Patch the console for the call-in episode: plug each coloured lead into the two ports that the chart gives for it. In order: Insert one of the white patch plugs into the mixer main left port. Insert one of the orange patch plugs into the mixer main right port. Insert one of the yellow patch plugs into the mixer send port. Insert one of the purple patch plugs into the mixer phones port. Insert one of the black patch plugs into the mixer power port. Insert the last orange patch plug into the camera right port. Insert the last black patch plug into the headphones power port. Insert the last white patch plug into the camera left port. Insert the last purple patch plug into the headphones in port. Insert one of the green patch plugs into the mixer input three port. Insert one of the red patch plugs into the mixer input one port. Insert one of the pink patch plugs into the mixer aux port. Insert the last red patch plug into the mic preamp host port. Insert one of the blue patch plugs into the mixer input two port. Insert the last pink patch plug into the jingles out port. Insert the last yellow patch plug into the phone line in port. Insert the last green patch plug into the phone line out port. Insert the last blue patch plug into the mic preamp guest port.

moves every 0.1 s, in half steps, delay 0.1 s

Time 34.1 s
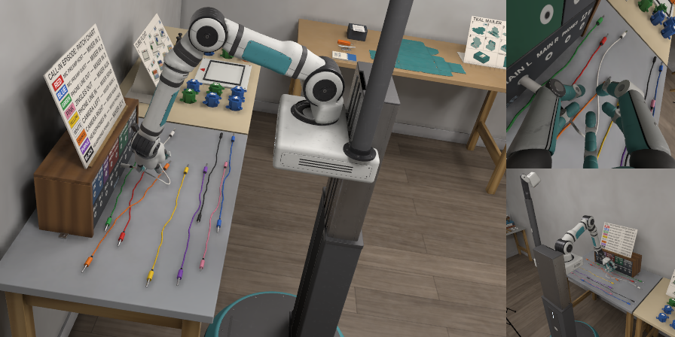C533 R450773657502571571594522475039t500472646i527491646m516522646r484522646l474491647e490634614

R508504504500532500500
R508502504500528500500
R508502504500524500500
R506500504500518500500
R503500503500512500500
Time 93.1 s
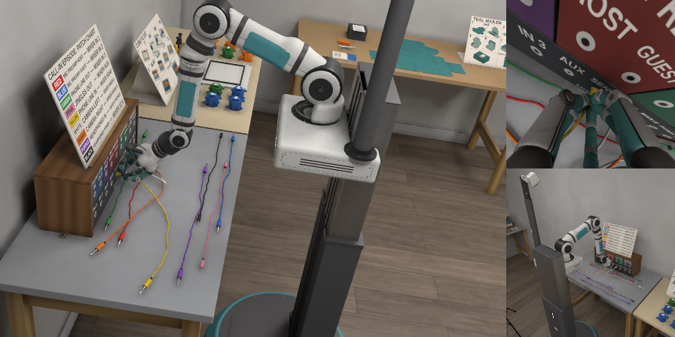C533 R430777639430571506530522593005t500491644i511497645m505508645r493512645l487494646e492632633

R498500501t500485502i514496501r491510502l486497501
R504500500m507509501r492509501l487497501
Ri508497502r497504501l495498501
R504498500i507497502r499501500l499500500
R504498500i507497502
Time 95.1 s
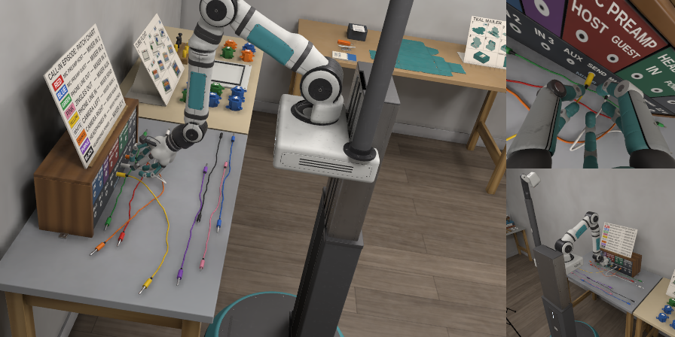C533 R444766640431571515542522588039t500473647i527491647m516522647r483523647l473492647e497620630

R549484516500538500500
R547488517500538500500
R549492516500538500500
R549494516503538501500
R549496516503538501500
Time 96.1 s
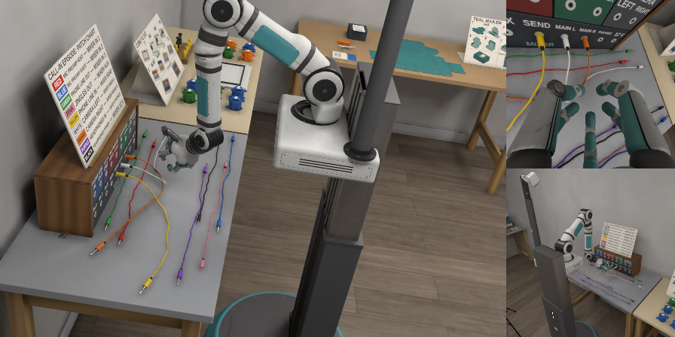C533 R470763650456571556588523541039t500473647i527491647m516522647r483523647l473492647e498617615

R547506517501538497500
R547510517501538497500
R547512517500538500500
R547516517500538500500
R547520517500536500500
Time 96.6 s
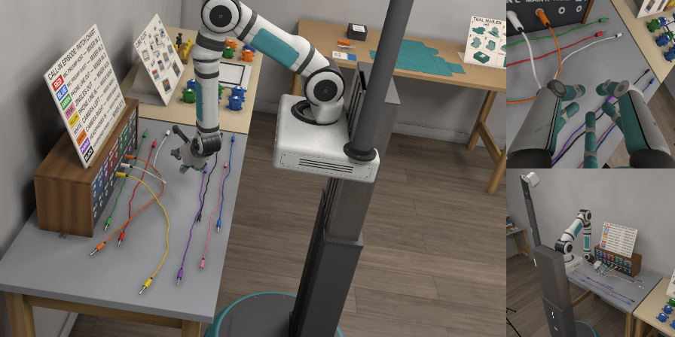C533 R481766654476571566597522511039t500473647i527491647m516522647r483523647l473492647e496619612

R545524517500534500500
R540524517500532500500
R535522515500528500500
R529520510500524500500
R524516508499518498500
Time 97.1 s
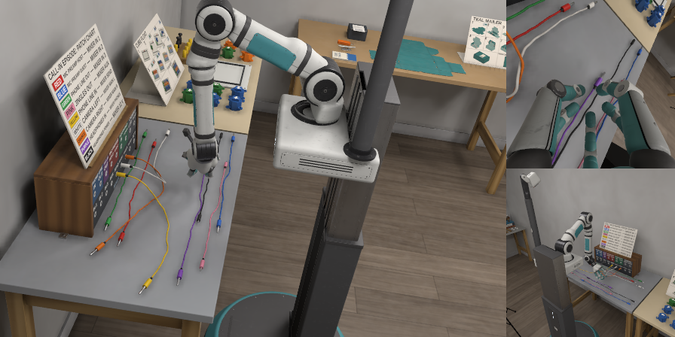C533 R493773658498571571596522481039t500473647i527491647m516522647r483523647l473492647e493626613

R517512506500512500500
R510506505500508500500
hold
hold
R503500518
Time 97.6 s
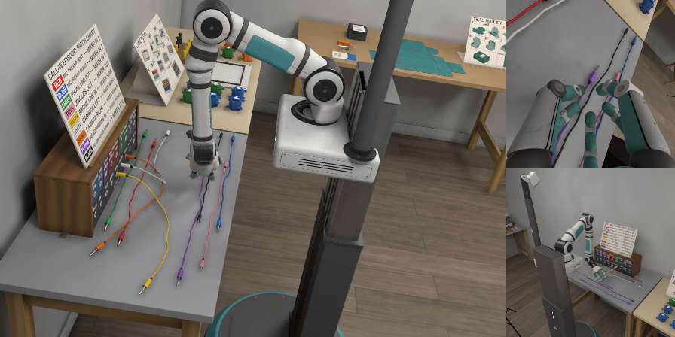C533 R495774658502571571594522475039t500473647i527491647m516522647r483523647l473492647e492628614

R503502537500502500500
R505504554500504500500
R505504564500504500500
R505504577500506500500
R505506583500508500500
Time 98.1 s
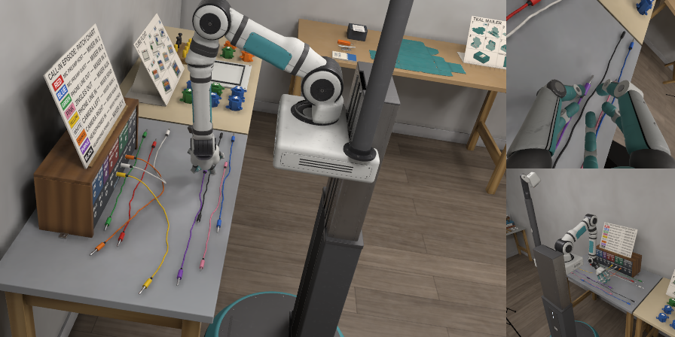C533 R496775673505571571593521472039t500473647i527491647m516522647r483523647l473492647e492629629

R507510581501506502500
R506514568501504502500
R505520547500504500500
R501526525
R503530509
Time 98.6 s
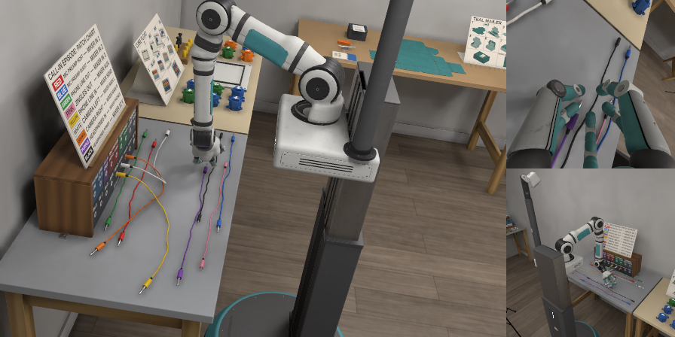C533 R497781688509571570592521467039t500473647i527491647m516522647r483523647l473492647e494634643

R503528501
R502522499
R502516499
R502510493
R500504487
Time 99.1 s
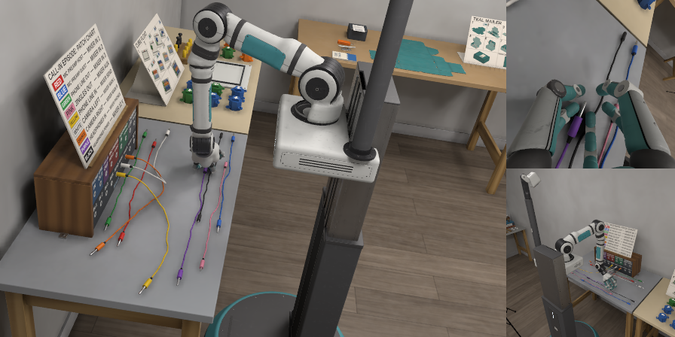C533 R497786688508571570592522467038t500473647i527491647m516522647r484522646l473492647e492640644

R499500481
R502500476
R501500474
R501500474
R501500480
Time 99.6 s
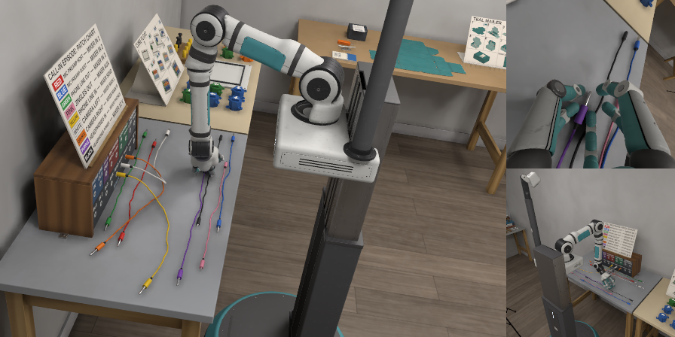C533 R496786682508571570592522468038t500473647i527491647m516522647r485522646l473492647e491640639

R501502487r497501501
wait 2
Rr495502502
hold
Rt500503500i497501500m499499500r498500501l502500500
R502504499t500506500i494502500m497496500r501497501l505501500
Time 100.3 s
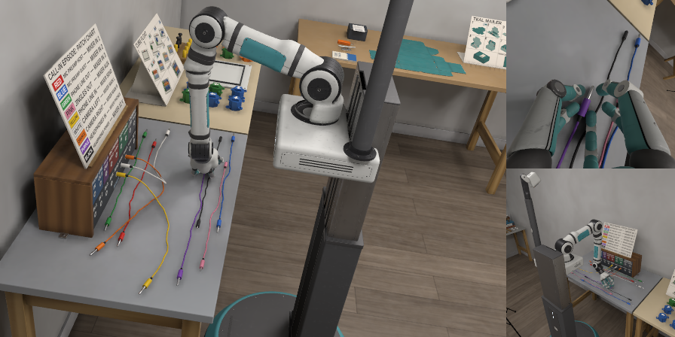C533 R496787680508571570592521468037t500473647i527491647m516522647r486521646l474492647e490640636

R501506497t500509499i491503499m495493500r503494500l508503500
R501506497t500511500i489504499m493491500r504491500l510504500
R499506498t500511500i488504500m493490500r505490500l511504500
R499504498t500503499i495502498m497496498r501495498l505502498
R500504500t500511494i484505491m490487491r508484491l517507491
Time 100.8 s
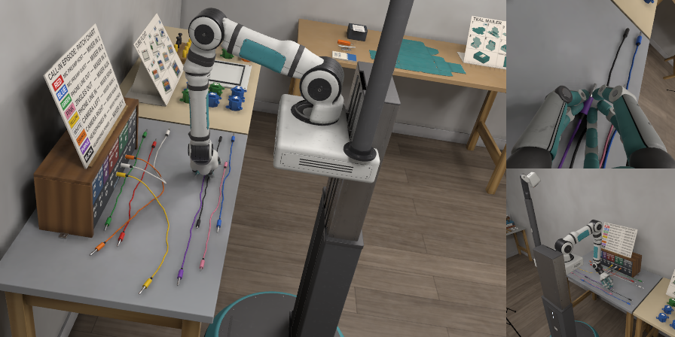C533 R496788679508571570592521467015t500486647i515495647m509513647r493516647l484492648e489642635

R500502500t500519488i474508482m484478482r514474481l527512481
R502502499t500522486i471509478m482475478r516470477l531515476
R502500499t500520487r515471477l529515476
Rt500517489i476508482m485480482r513473479l526514479
Rt500513492i481507487m488484487r510477484l521512485
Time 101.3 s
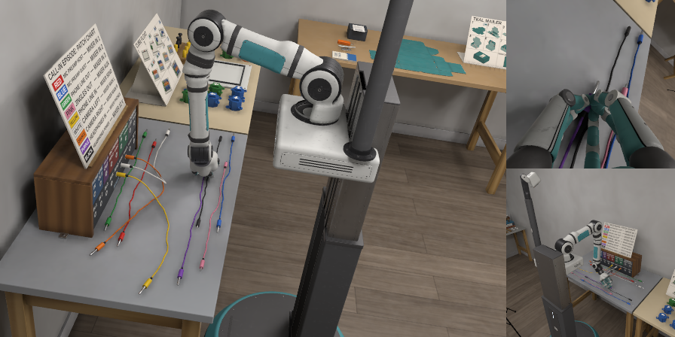C533 R496789678508571570592522467004t500492644i508497643m505507643r498513645l490492645e489642635

R501498502t500509495i486505491m491489491r507481489l516510489
R501496502t500505497i491503495m494493495r503486493l511508493
Rt500502499i495502498m497497498r501489496l507507496
Rt500504498i494502496m496495497r502488494l508508495
R503496501t500506497i492503495m495494495r503487493l510508493
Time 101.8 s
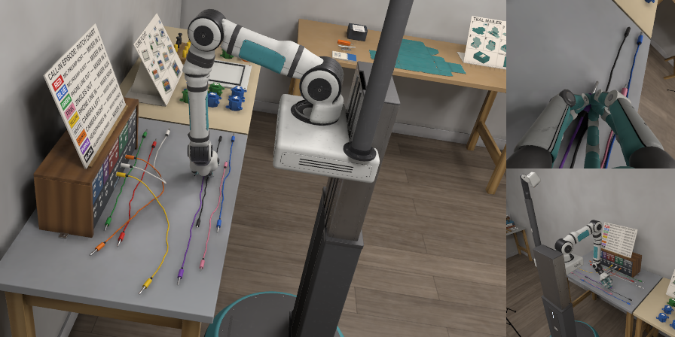C533 R496788679508571570592522467007t500490645i509497645m506508645r496514647l488491647e489642635

R503494501t500507496i490504494m494492494r505485492l512509492
R502492499t500508495i489504493m493491493r505484491l513509491
R502490499t500508495i488504493m493491493r506483490l514509491
R503484501t500509495i487504492m492490492r506482489l515510490
R503478501t500507496i490503494m494492494r505485492l512509492
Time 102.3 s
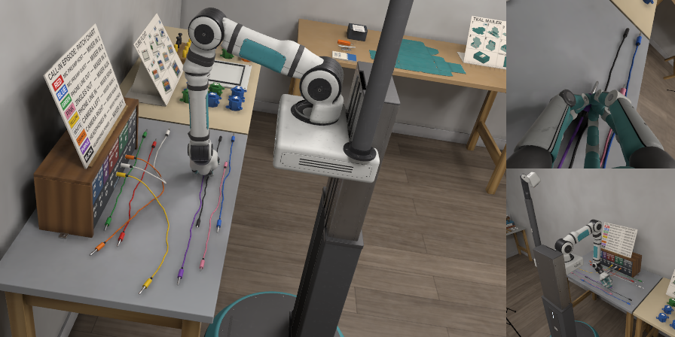C533 R496787678508571570592522468006t500491645i509497645m506507644r496514647l488492646e490640635

R503472501t500499500i499501500m499500500r499492498l503506498
R500468500i500501500m498500500r498492498
R503470501r498492497
R503480501t500501499
hold
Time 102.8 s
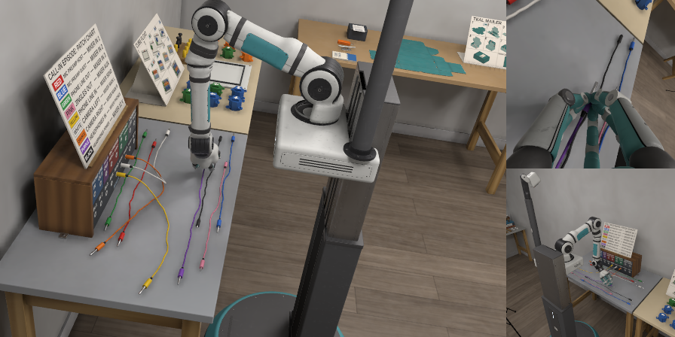C533 R496779679508571570592522468009t500489646i511497646m506509645r494514648l487491647e492633635

hold
Rm498498499
Rl505506497
R498494501500496500500
R494488500500490500500
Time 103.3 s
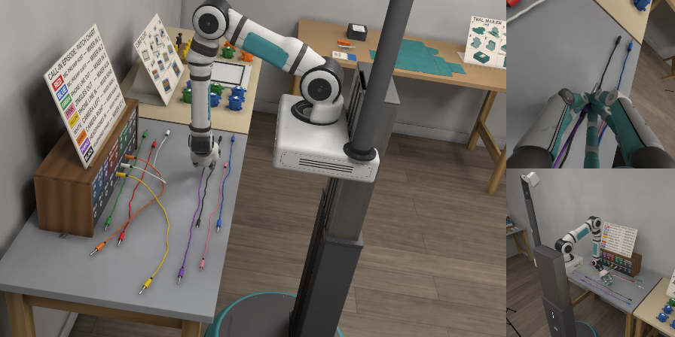C533 R496779679508571570592522468008t500489645i511497646m505508645r494515648l487491647e492633634

R489482500500484500500
R487480499500478500500
R480478499499472503500r501492497
R477478500499470503500
R473480502500468500500
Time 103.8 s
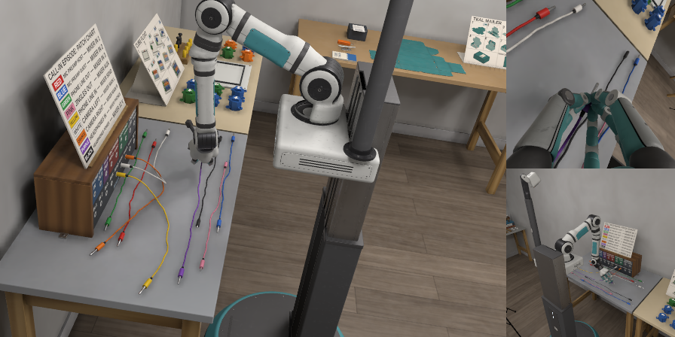C533 R491774678494571570597522486009t500489645i511497646m505508645r494515648l487491647e493629634

R471482502500464500500
R469482503500462500500
R467484504500464500500
R467486504500464500500t500502500
R467488504498462501500
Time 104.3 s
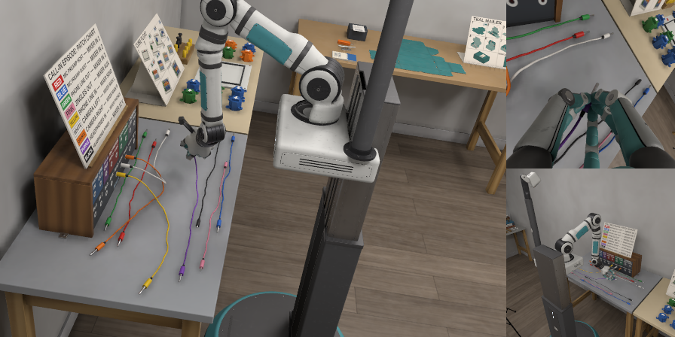C533 R481770678470571564596521521009t500489645i511497646m505508645r494515648l487491647e497623639

R468488506499462503500
R468490506501464502500t500502499
R466492506500464500500r502491497
R465492504500462500500r502491497
R465490504498462501500r502491496
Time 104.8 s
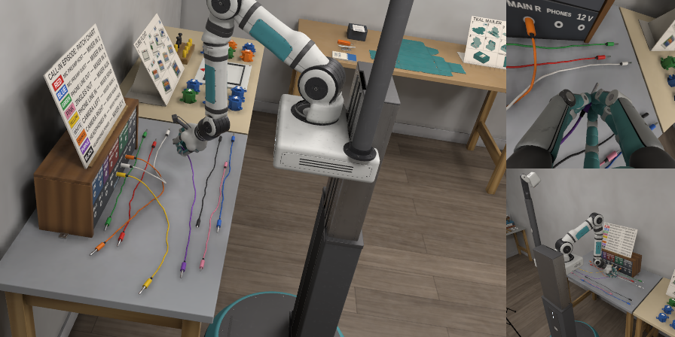C533 R471768679451571550583521552008t500490646i511497646m505508646r494515648l487491647e501621648

R465492504498464501500l506506497
R466492506498464501500
R466494506500462500500
R464494507500462500500i497502498
R465496504498464501500
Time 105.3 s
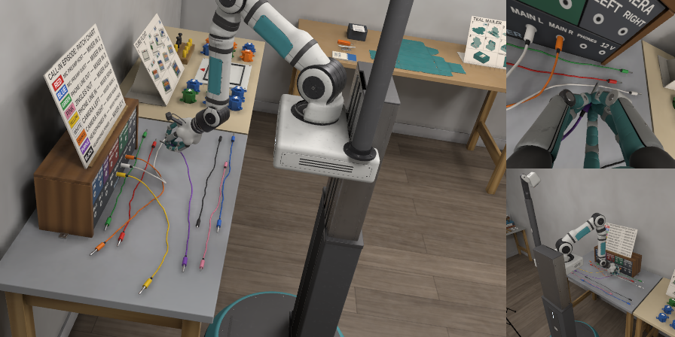C533 R462766680438571533563521574008t500489646i511497646m505508646r494514648l487491648e506620655

R463498505498464501500
R462504506498464501500
R457512505500466500500t500502499
R453518505500468500500
R453526505500476500500
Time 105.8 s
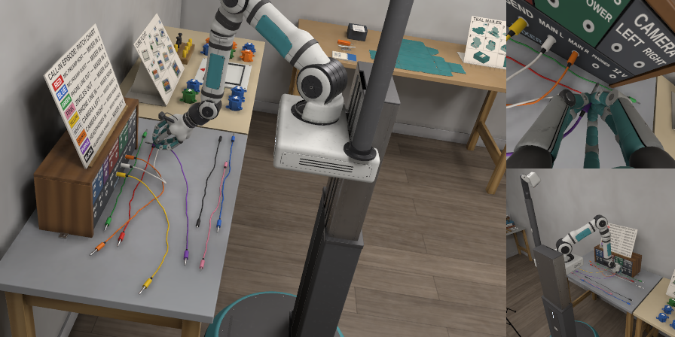C533 R449769680431572509534521592008t500490646i511497646m505508646r494514648l487491648e508624663

R457530505500486500500
R467528502
R477522500
R489512500
Ri498501498
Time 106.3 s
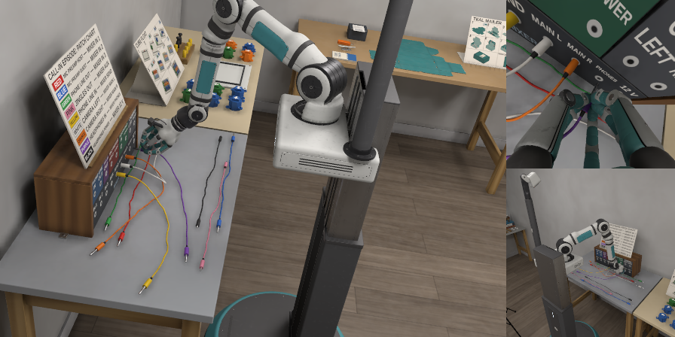C533 R440775681430572505528521594008t500490646i511497646m505508646r494514648l487491648e505631664

hold
Ri498501499m498498499
hold
R497498499499500503500
R492496496500500504500
R492498496
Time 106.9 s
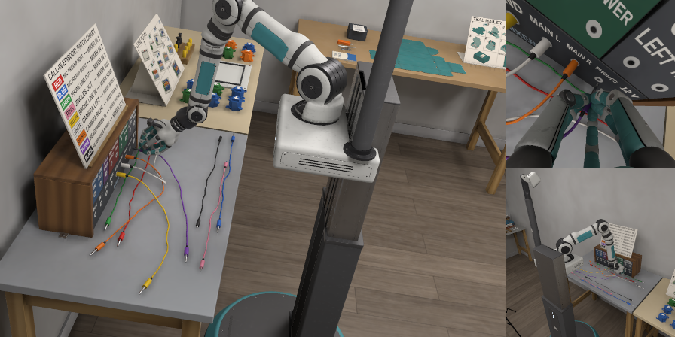C533 R439775681429571505528522593008t500490646i511497646m505508646r494514648l487491648e505632664

R493498498
R492498501
R492498501
R494498500
R494498500
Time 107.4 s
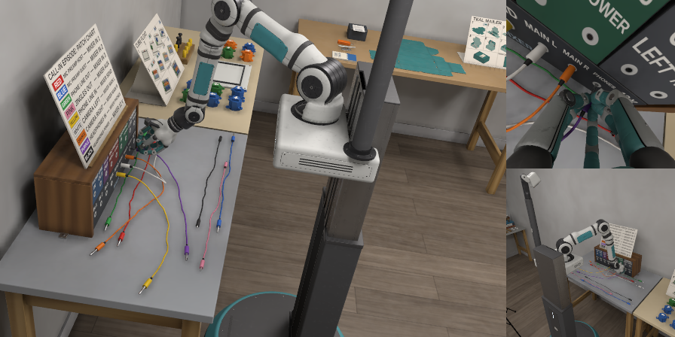C533 R437775681429570505528522593008t500490646i511497646m505508646r494514648l487491648e504633663

hold
hold
hold
R496498500
R492498501
R487498500
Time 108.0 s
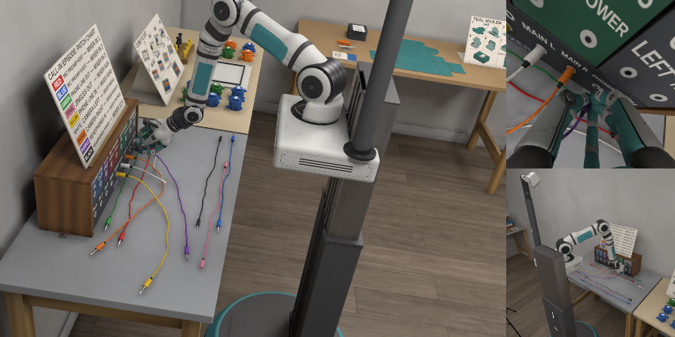C533 R436776681429570505528522593008t500490646i511497646m505508646r494514648l487491648e503633663

R484496502
R484496502501500502500
R485498501500500504500
R487500500500500506500
R490500502501500508500
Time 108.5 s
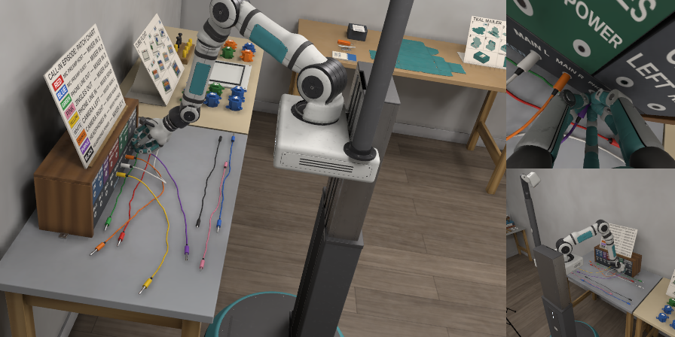C533 R432775681428570505528522593007t500490646i511497646m505508646r493514648l487492647e503634662

R494500500
R497500499500500504500
hold
R498500501501498502500
hold
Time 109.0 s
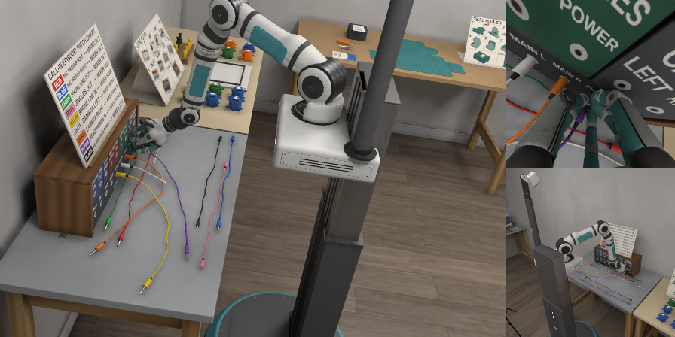C533 R431775682426567505527524593006t500490646i511497646m505508646r493513647l488493647e502636663

Rm498499499l504505497
Ri499501499r502493497
R500496500t500497500i503500500m501502500r499497498l500503498
R502494499t500489501i511497501m506509501r494504499l492501500
R502492499t500484501i517496501m509514501r491509499l487499500
R504490499t500485501i518495502r491509499l487499500
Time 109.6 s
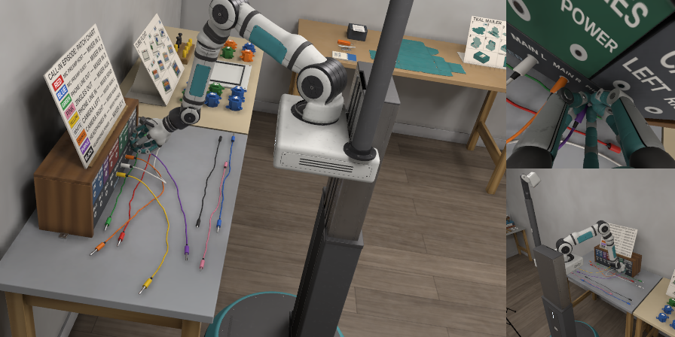C533 R431775682425566504526523594015t500484646i512497644m507512646r491515646l485493646e503635663

R506490500i519494503m506508500r492508500l488498500
R504490500i518493504m504504500r496504500l494499500
R506492500i517493504r499501500l498500500
R509494501i515493504l501500500
R513496500i513494504
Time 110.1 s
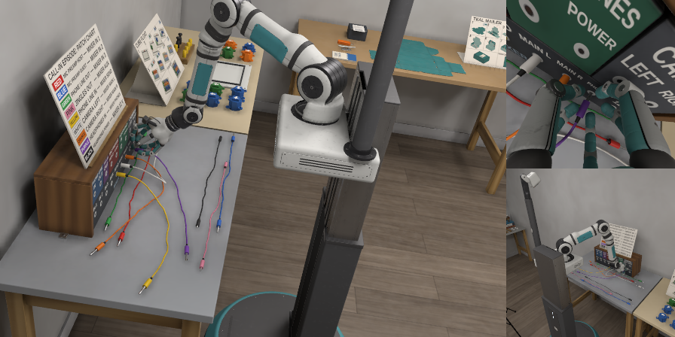C533 R434773681425566504526523594039t500472647i528491645m515522646r483523646l473491646e504634664

R516500498
R518508497500502494500i504498502m501500500
R520514497500504487500i498501501r501500501
R520512497i492503499
R518510497500502496500i491504498
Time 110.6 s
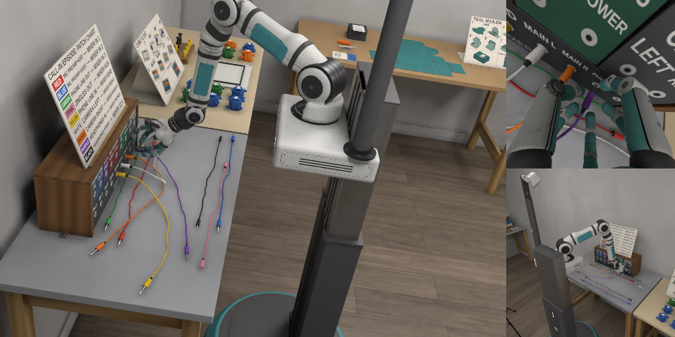C533 R438775681429570505529522593039t500472647i535488648m516522646r483523646l474491646e504633664

R513506500
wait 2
R502498499t500502500i498501500m500499501r501498500
R504498499t500505500i495502500m498496501r503495500l504501501
Rt500508500i492502500m496494500r505492499l507502500
Rt500510500i490503500m494491500r507491500l510503500
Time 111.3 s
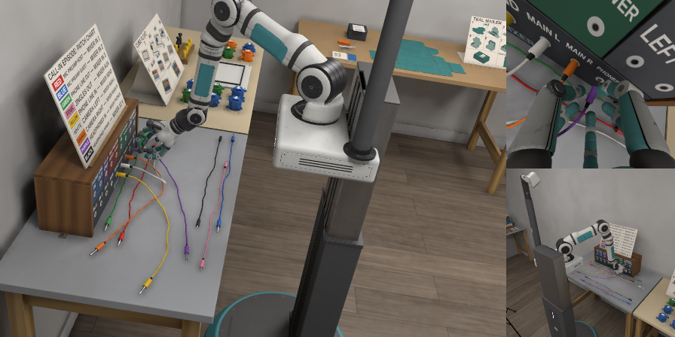C533 R440777681430571506530522593034t500475647i524492647m515521647r485520647l475492647e504633664

Rt500511500i489503500m493490500r507490500l511504500
Rt500505499i495502499m497496499r501499499l505502499
Rt500507496i489504494m493491494r507491494l510504495
R500498500t500515491i479507486m487482486r513481485l522507486
R498498501t500522486i471509478m482475478r519473477l530510478
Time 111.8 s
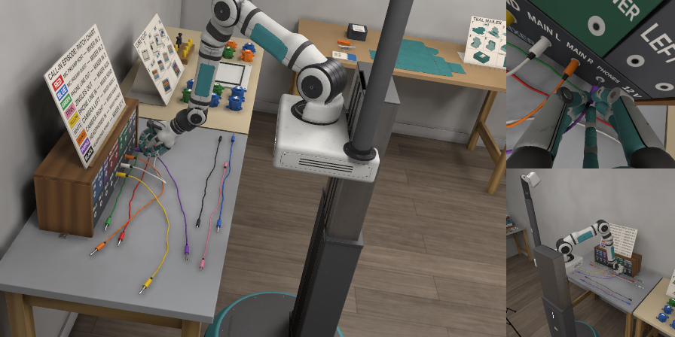C533 R440777681430571506530522593010t500488644i512496644m507510644r493512645l486495645e504633664

R496498501i473509479m484477479r517474477l529511477
R490498502m485479480l527511478
R483500500
R479500501
R477500502
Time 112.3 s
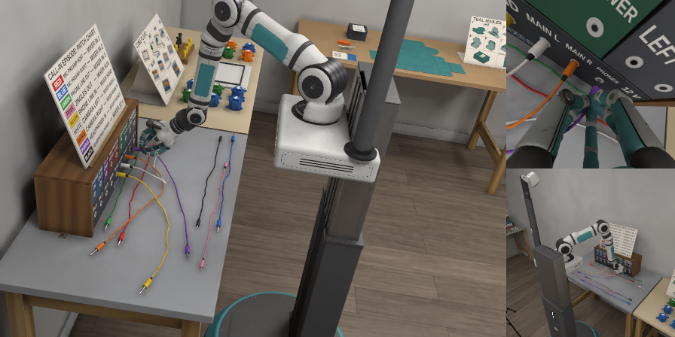C533 R439777681430571506530522593002t500493642i509497643m505507643r494510644l489494644e504634663

R477498502
R474498503
R469498503
R469498503
R477498502
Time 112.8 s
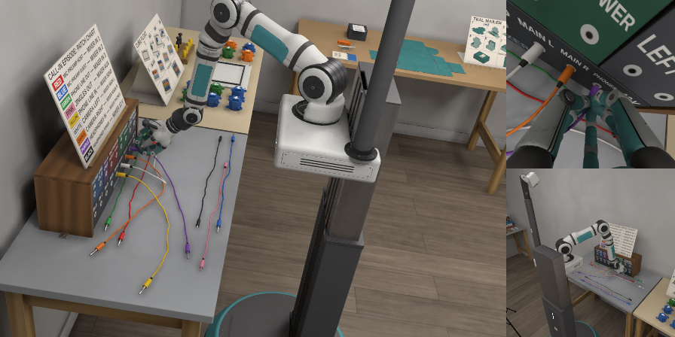C533 R435777681430571506530522593002t500493642i509498643m504507643r494510645l489494644e503635662

hold
hold
R490496502t500512491i478506483m488482483r515478480l524510481
R496496500t500499498i493501494m497494494r506490491l509505492
R496498500t500485503i511496502m508509502r494506500l492499500
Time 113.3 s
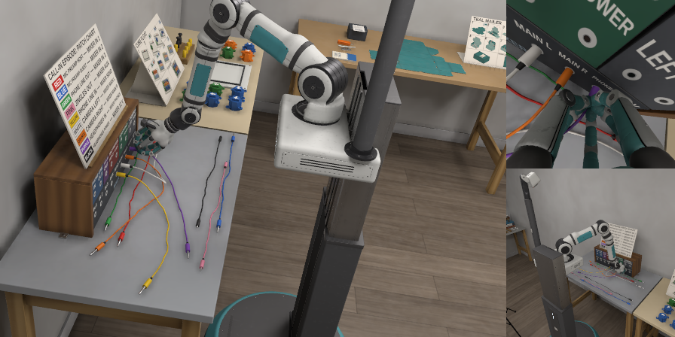C533 R435777681430571506530522593002t500493642i509498643m504507643r494510645l489494644e503635662

R496498500t500483504i517494504m512515504r490512502l485497502
R500496500t500483504i516495504r489513502l484497503
Rr491511502l487497503
R506498500r497504501l495499501
R506498500l500500501
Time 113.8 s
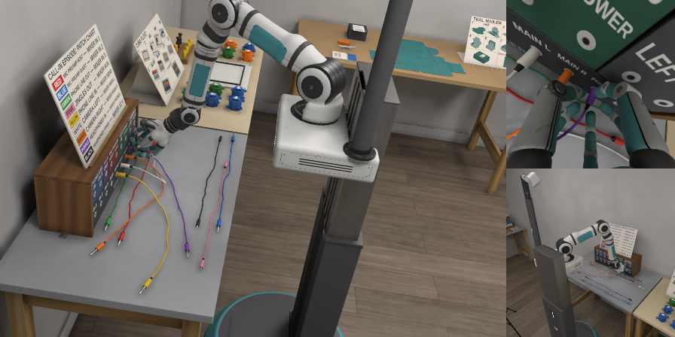C533 R434777681430571506530522593037t500474646i524492646m515521646r484522646l474491646e502635662

Rr501498500l501501500
R504498499
R506498498r501499500l501500500
R508498499
hold
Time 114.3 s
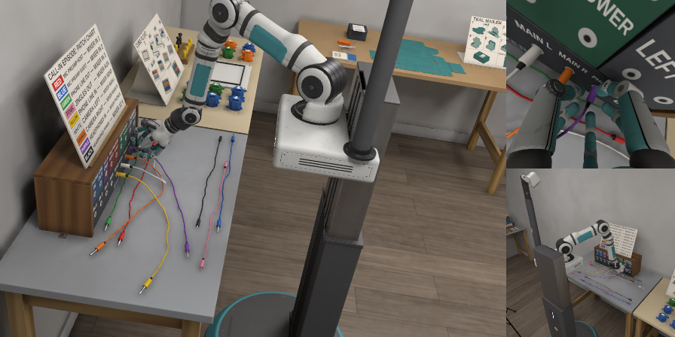C533 R435777681430571506530522593039t500472646i526492647m516522647r483522647l473492647e503634663

hold
R502498499
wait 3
R510486498
R521474499
R532462501500504500500
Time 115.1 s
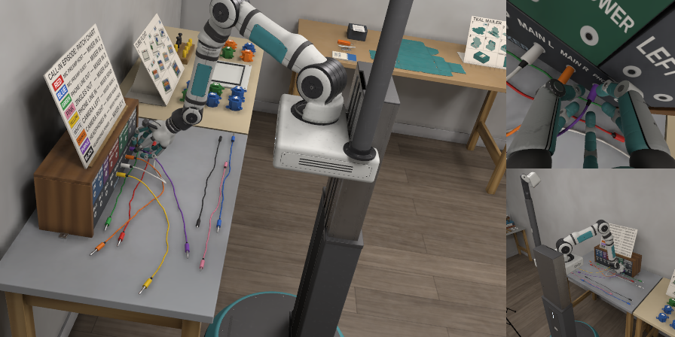C533 R436776681430571506530522593039t500472646i526492647m516522647r484522647l474491647e503633663

R542458504500508500500
R548458510500518500500
R556466518499526498500
R555476522499532498500
R552484525499534498500
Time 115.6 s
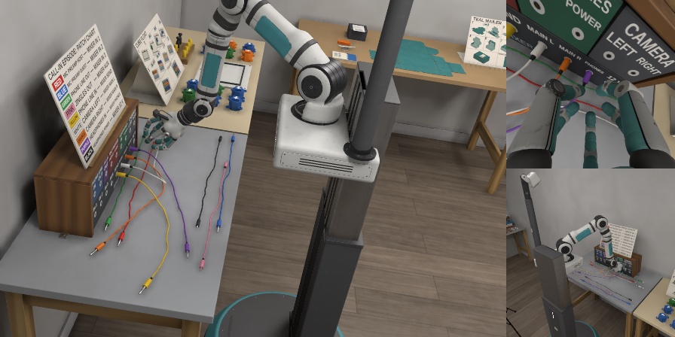C533 R449766684432571516544522587039t500472646i526492647m516522647r484522647l474491647e509621662

R548492527499536498500
R548496527499536496500
R548502527499536496500
R551504528499536498500
R551508528499538498500
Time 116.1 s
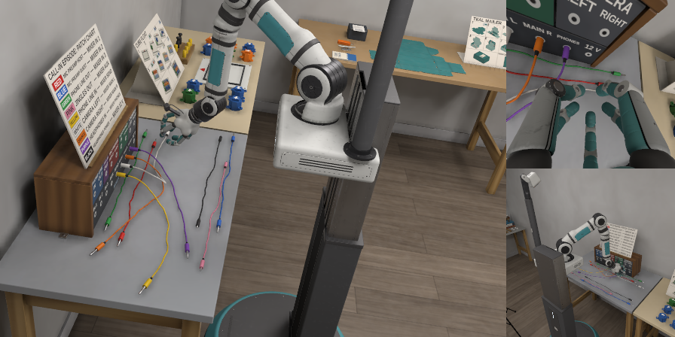C533 R462765692442573536570522568039t500472646i526492647m516522647r484522647l474491647e511618661

R548510527499538498500
R548512525499536498500
R548514527499536498500
R549514529499536498500
R549514529499536498500
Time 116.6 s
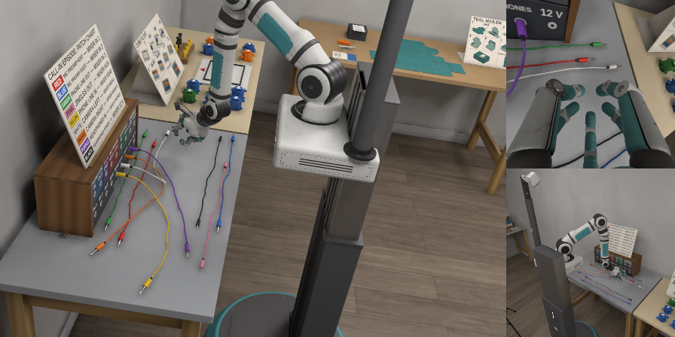C533 R475768700458574552589521541039t500472646i526492647m516522647r484522647l474491647e510620662

R548512527499536498500
R548510527499536498500
R548510527497536499500
R550510526497538499500
R551510528497538499500
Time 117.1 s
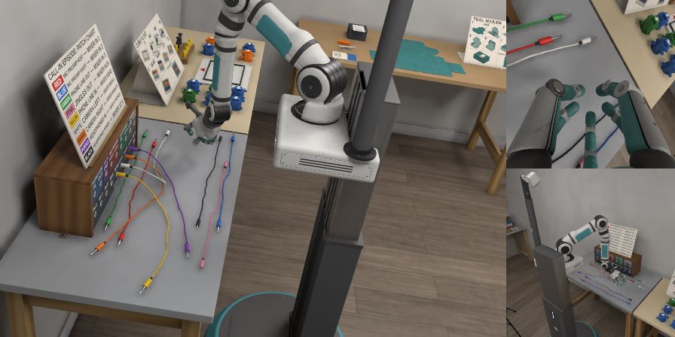C533 R489772708478576561597521510039t500472646i526492647m516522647r484522647l474491647e510623665

R548508527497536499500
R544506526497532499500
R541504523499530498500
R536502521499526498500
R530502517500522500500
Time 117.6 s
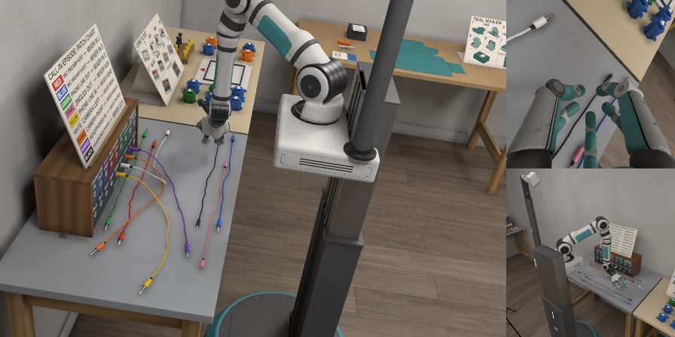C533 R501774715498577563596520479039t500472646i526492647m516522647r484522647l474491647e512624668

R524502512500516500500
R518500508500512500500
R510500503
R504498500500502500500
hold
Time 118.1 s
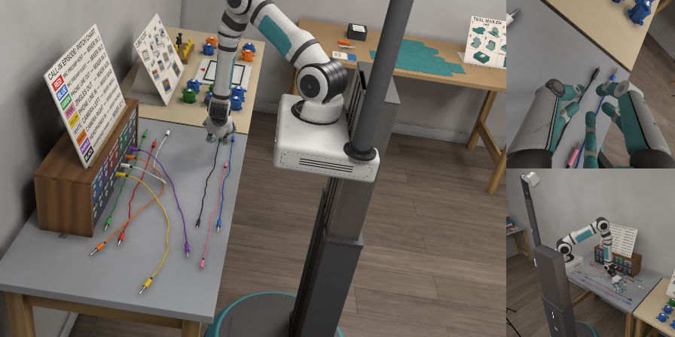C533 R505775718505578563593520469039t500472646i526492647m516522647r484522647l474491647e513625670

R502498499
hold
hold
hold
R501500497
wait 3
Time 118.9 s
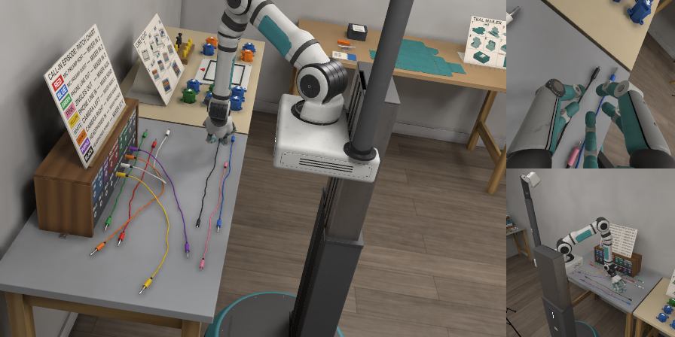C533 R505775717505578563593520468039t500472646i526492647m516522647r484522647l474491647e512625669

R504498511
R505500526
R506502538502502499500
R507502547
R506502557502500499500
